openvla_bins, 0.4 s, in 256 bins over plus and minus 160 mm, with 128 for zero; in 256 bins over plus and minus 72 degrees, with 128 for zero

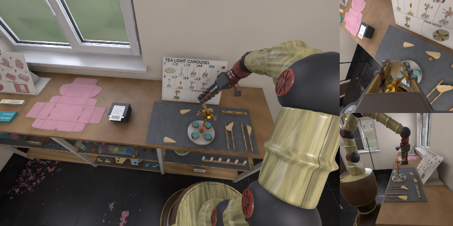R 189 -77 807, -52 48 71, 77 -10 63, 36. Base. Camera 865, 0 -57 -82

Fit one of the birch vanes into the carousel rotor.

130 134 125 128 128 128 0 128 128 128
